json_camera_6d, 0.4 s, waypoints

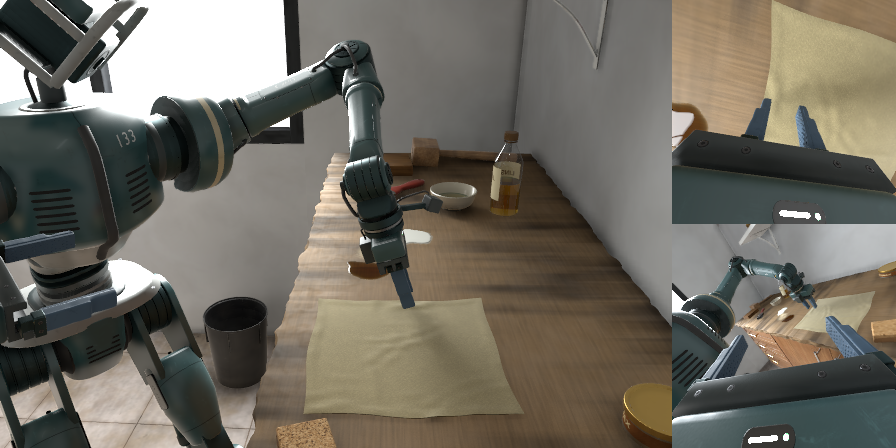R -286 51 643, 74 -22 63, 64 50 -58, 110. L 116 114 938, 32 87 36, -5 40 -92, 36. Camera 1417, -2 -92 -40
{"right": {"position": [-0.286, 0.051, 0.643], "rotation": [0.193, -0.837, -0.512, 0.643, 0.502, -0.578], "gripper": 0.110}, "left": {"position": [0.116, 0.114, 0.938], "rotation": [0.945, -0.278, -0.171, -0.049, 0.398, -0.916], "gripper": 0.036}}

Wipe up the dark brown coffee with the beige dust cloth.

{"right": {"position": [-0.286, 0.050, 0.643], "rotation": [0.193, -0.837, -0.512, 0.643, 0.502, -0.578], "gripper": 0.110}, "left": {"position": [0.117, 0.115, 0.939], "rotation": [0.945, -0.278, -0.172, -0.050, 0.397, -0.916], "gripper": 0.036}}
